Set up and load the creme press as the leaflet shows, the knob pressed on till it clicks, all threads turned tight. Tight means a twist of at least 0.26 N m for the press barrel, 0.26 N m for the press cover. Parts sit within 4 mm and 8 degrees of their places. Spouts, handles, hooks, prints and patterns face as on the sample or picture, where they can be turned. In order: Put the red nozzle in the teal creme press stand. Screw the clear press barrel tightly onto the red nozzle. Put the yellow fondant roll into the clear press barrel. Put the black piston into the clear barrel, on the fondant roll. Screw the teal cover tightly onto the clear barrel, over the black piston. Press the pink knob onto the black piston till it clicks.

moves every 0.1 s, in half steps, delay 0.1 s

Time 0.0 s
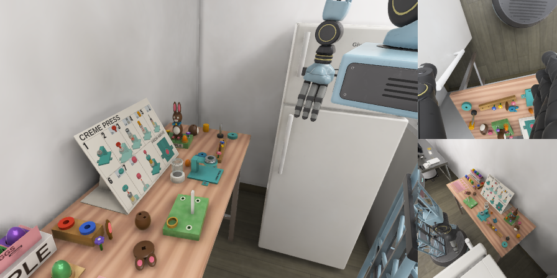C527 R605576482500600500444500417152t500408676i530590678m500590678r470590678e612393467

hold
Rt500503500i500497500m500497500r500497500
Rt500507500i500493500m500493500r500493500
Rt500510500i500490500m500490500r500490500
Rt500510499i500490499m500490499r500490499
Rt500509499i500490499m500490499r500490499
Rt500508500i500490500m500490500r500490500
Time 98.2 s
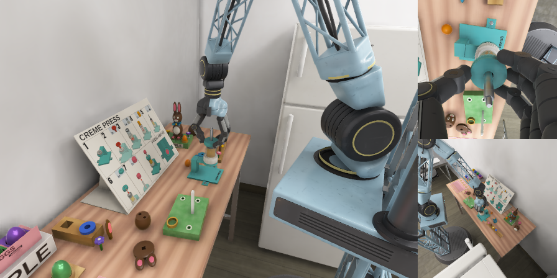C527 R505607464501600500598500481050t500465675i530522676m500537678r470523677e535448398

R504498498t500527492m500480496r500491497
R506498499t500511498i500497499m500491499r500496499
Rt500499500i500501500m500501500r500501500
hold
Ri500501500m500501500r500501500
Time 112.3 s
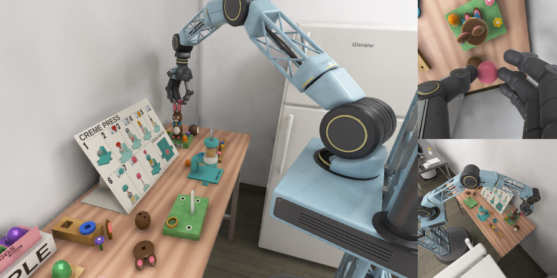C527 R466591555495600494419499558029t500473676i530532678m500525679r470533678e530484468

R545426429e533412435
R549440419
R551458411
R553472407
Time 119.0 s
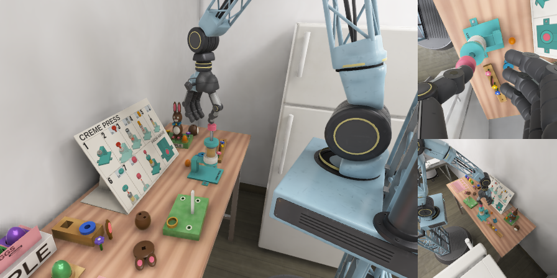C527 R497585470503600498419504558050t500463676i530536678m500536678r470535678e561440414

R502460501t500479502i500511500m500511500r500511500
R503430500t500481500i500509500m500509500r500510500
R501412498t500496498i500506500
R500414500t500503498r500503500
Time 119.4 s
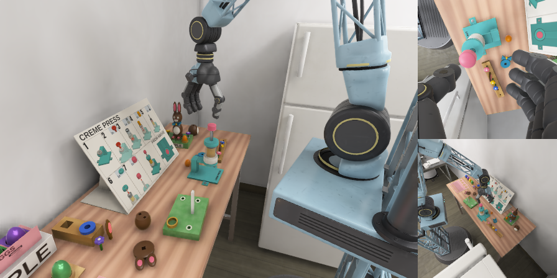C527 R498573470500600500419500558080t500443678i530546678m500547678r470547678e569437409

R499428502t500506498
R499446502t500504499
R500472500
hold
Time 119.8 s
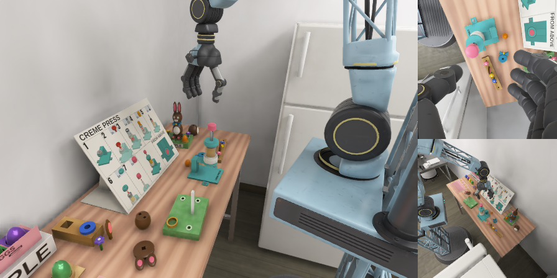C527 R497561470500600500419500558075t500449676i530547678m500547678r470548678e574435405

hold
hold
hold
hold
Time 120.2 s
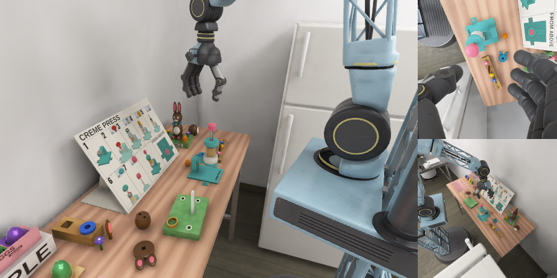C527 R497561470500600500419500558075t500449676i530547678m500547678r470548678e574435405

hold
hold
hold
hold
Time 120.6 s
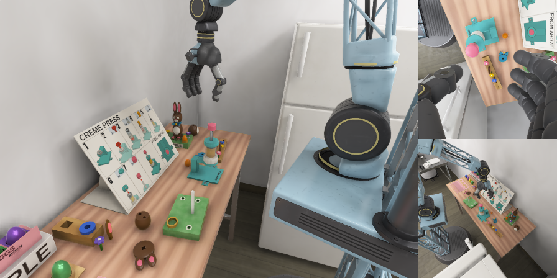C527 R497561470500600500419500558075t500449676i530547678m500547678r470548678e574435405

done
